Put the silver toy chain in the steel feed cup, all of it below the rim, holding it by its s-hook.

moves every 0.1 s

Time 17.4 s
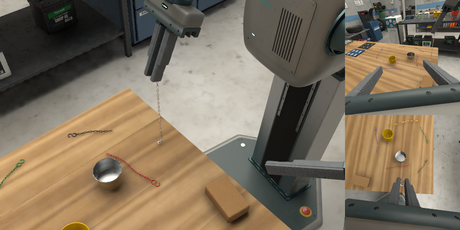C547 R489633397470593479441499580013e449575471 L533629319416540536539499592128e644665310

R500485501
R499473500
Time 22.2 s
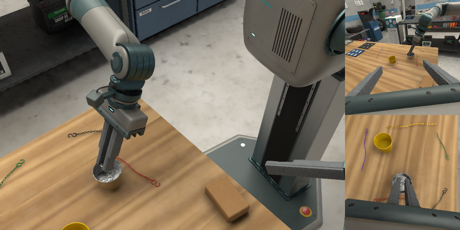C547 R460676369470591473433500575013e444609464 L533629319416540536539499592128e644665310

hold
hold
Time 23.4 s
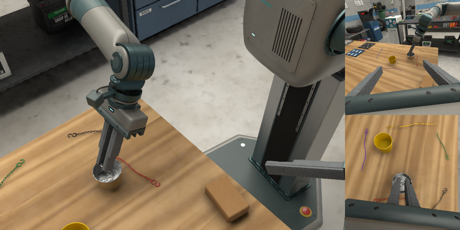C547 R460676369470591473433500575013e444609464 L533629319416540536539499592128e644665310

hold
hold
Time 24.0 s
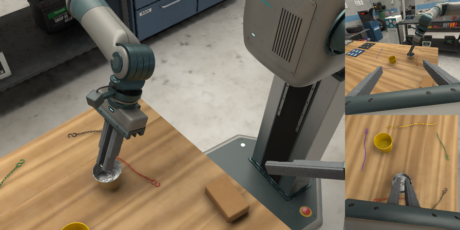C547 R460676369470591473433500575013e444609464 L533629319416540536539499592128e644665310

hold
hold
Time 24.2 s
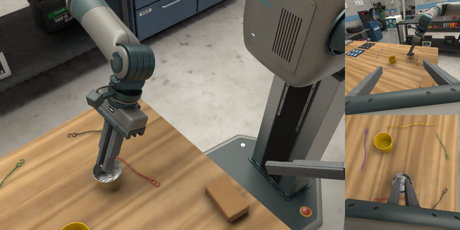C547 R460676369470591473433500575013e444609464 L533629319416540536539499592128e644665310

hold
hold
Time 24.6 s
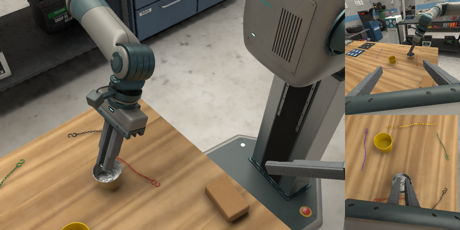C547 R460676369470591473433500575013e444609464 L533629319416540536539499592128e644665310

R500509501e501505497
R500520501e500510499
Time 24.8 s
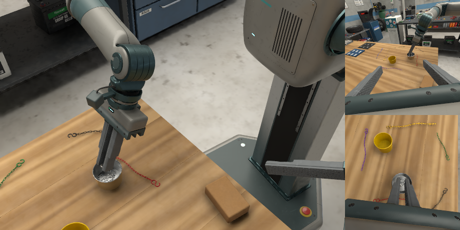C547 R460677369469591473433500575013e444609464 L533629319416540536539499592128e644665310

R500527501
R500526501
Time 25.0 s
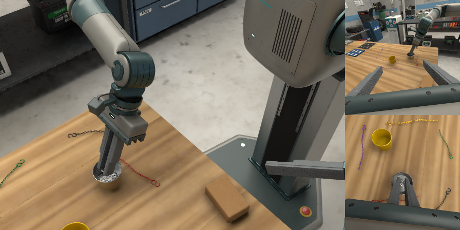C547 R460682369470591473433500575013e444611464 L533629319416540536539499592128e644665310

R500517501
R500509501500500501508
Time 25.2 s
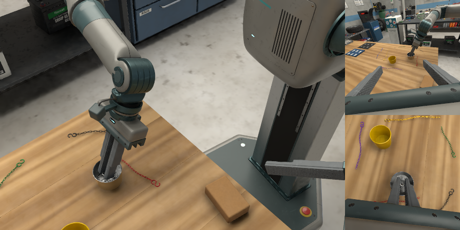C547 R460685369470591473433500575013e444613464 L533629319416540536539499592128e644665309

R501502501
hold
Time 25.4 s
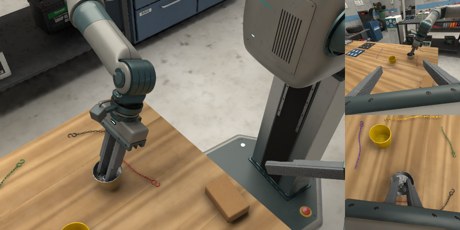C547 R460685369469591473433500575021e444614463 L533629319416540536539499592128e644665309

hold
R500498501
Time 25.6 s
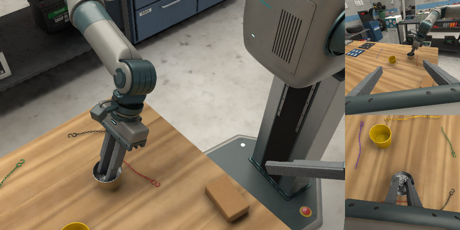C547 R460685369469591473433499575021e444614463 L533629319416540536539499592128e644665309

R500492501
R500484502
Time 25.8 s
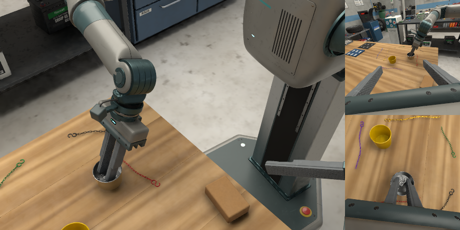C547 R460684369469591473433500575021e444613463 L533629319416540536539499592128e644665309

R501473502
R503464504
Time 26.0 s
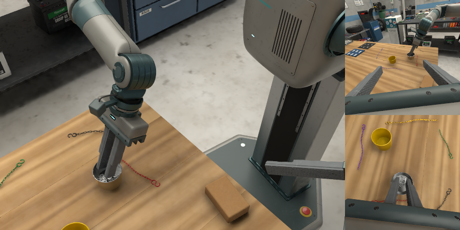C547 R460680369469591473433500575021e444612463 L533629319416540536539499592128e644665309

R506454506
R509448508500500500539
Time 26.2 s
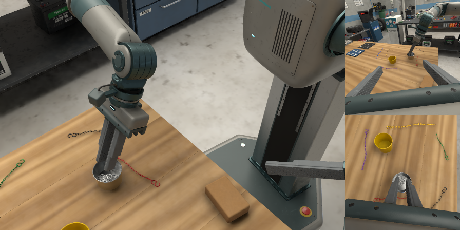C547 R461673369469591473433500575021e444608464 L533629319416540536539499592128e644665309

R512445512e501465506
R515447515e502465506
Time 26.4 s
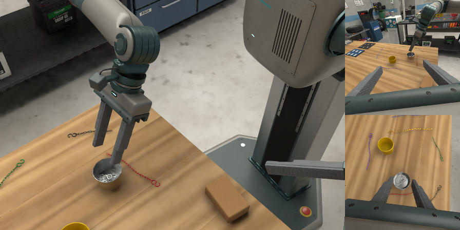C547 R463664371469591473433500575060e445602465 L533629319416540536539499592128e644665309

R518451518e502465508
R521455520
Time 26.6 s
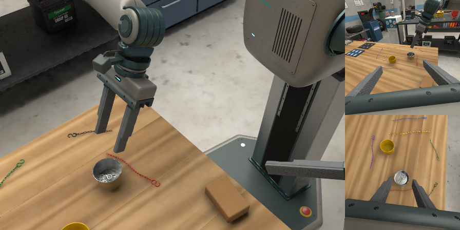C547 R466657374469591472433500575060e445597466 L533629319416540536539499592128e644665310

R520463520
R518472517
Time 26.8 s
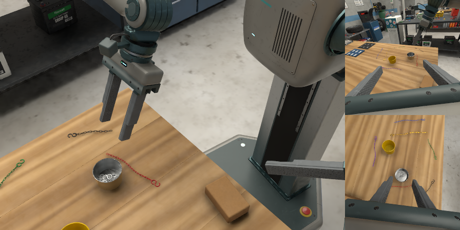C547 R469651377469591472433500575060e445592467 L533629319416540536539499592128e644665310

R512483512
hold
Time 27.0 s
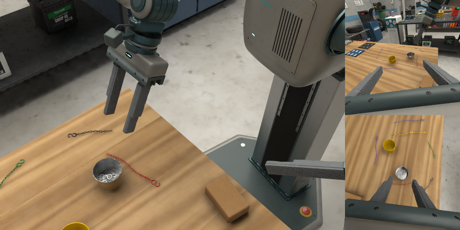C547 R471648378469591472433500575060e446589468 L533629319416540536539499592128e644665310

hold
hold
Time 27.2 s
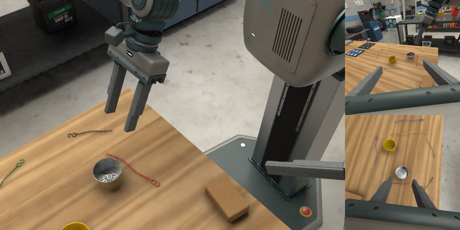C547 R471648379469591473433499575060e446589468 L533629319416540536539499592128e644665310

hold
hold
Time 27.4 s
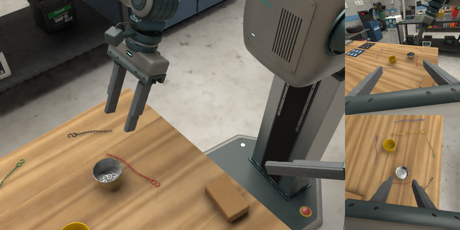C547 R471648379469591473433499575060e446589468 L533629319416540536539499592128e644665310

hold
hold
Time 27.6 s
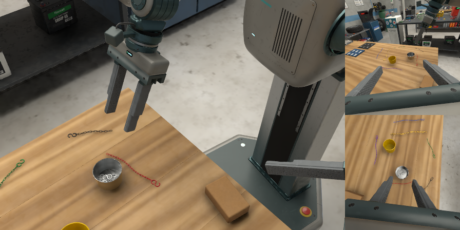C547 R471648379469591473433499575060e446589468 L533629319416540536539499592128e644665310

hold
hold
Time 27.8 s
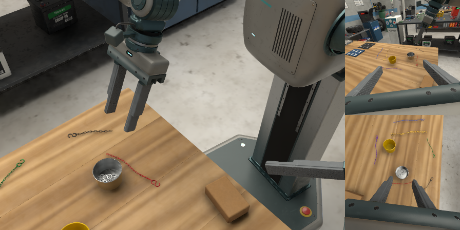C547 R471648379469591473433499575060e446589468 L533629319416540536539499592128e644665310

done
